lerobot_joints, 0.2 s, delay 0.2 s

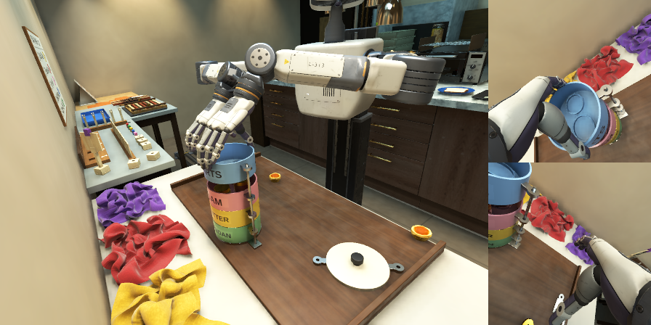R joints 95 36 -90 108 58 -87 82, 578 -112 186, 0 -1 -100, 99 -16 0, 96, tips 15 -30 112, 21 123 113, 4 123 114, -12 124 110, -29 119 91. L joints 94 29 -82 82 66 -73 47, 681 93 238, 2 -2 -100, -99 15 -2, 96, tips 15 23 117, 21 -115 119, 5 -114 122, -12 -110 120, -28 -106 101. Torso joints 646. Base. Camera 1019 556 488, -58 -69 -43, -73 68 -10
{"right_j1.pos": 94.7, "right_j2.pos": 35.6, "right_j3.pos": -89.7, "right_j4.pos": 107.9, "right_j5.pos": 58.0, "right_j6.pos": -87.0, "right_j7.pos": 82.0, "right_grip.pos": 100, "right_thumb_x.pos": 14.9, "right_thumb_y.pos": -29.7, "right_thumb_z.pos": 112.3, "right_index_x.pos": 21.2, "right_index_y.pos": 122.8, "right_index_z.pos": 113.1, "right_middle_x.pos": 4.2, "right_middle_y.pos": 123.3, "right_middle_z.pos": 114.0, "right_ring_x.pos": -12.1, "right_ring_y.pos": 124.1, "right_ring_z.pos": 110.0, "right_little_x.pos": -28.8, "right_little_y.pos": 118.8, "right_little_z.pos": 90.7, "left_j1.pos": 94.3, "left_j2.pos": 28.7, "left_j3.pos": -82.1, "left_j4.pos": 82.4, "left_j5.pos": 65.7, "left_j6.pos": -72.9, "left_j7.pos": 47.2, "left_grip.pos": 100, "left_thumb_x.pos": 15.3, "left_thumb_y.pos": 23.3, "left_thumb_z.pos": 117.4, "left_index_x.pos": 21.4, "left_index_y.pos": -115.1, "left_index_z.pos": 119.2, "left_middle_x.pos": 4.6, "left_middle_y.pos": -114.2, "left_middle_z.pos": 121.6, "left_ring_x.pos": -12.3, "left_ring_y.pos": -110.2, "left_ring_z.pos": 120.2, "left_little_x.pos": -28.4, "left_little_y.pos": -105.6, "left_little_z.pos": 101.4, "t1.pos": 646.3, "forward.pos": 0.0, "left.pos": 0.0, "turn_left.pos": 0.0}

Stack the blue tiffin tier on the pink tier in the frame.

{"right_j1.pos": 94.7, "right_j2.pos": 35.6, "right_j3.pos": -89.7, "right_j4.pos": 108.0, "right_j5.pos": 58.0, "right_j6.pos": -87.0, "right_j7.pos": 82.1, "right_grip.pos": 100, "right_thumb_x.pos": 14.9, "right_thumb_y.pos": -29.6, "right_thumb_z.pos": 112.3, "right_index_x.pos": 21.4, "right_index_y.pos": 123.3, "right_index_z.pos": 112.5, "right_middle_x.pos": 4.2, "right_middle_y.pos": 123.9, "right_middle_z.pos": 114.1, "right_ring_x.pos": -12.5, "right_ring_y.pos": 124.6, "right_ring_z.pos": 109.8, "right_little_x.pos": -29.2, "right_little_y.pos": 119.9, "right_little_z.pos": 89.5, "left_j1.pos": 93.9, "left_j2.pos": 28.8, "left_j3.pos": -82.2, "left_j4.pos": 82.8, "left_j5.pos": 65.3, "left_j6.pos": -72.7, "left_j7.pos": 47.5, "left_grip.pos": 100, "left_thumb_x.pos": 12.3, "left_thumb_y.pos": 11.3, "left_thumb_z.pos": 121.4, "left_index_x.pos": 18.4, "left_index_y.pos": -102.2, "left_index_z.pos": 123.2, "left_middle_x.pos": 4.6, "left_middle_y.pos": -107.2, "left_middle_z.pos": 122.6, "left_ring_x.pos": -10.4, "left_ring_y.pos": -102.8, "left_ring_z.pos": 122.1, "left_little_x.pos": -28.3, "left_little_y.pos": -105.5, "left_little_z.pos": 101.5, "t1.pos": 646.4, "forward.pos": 0.0, "left.pos": 0.0, "turn_left.pos": 0.0}
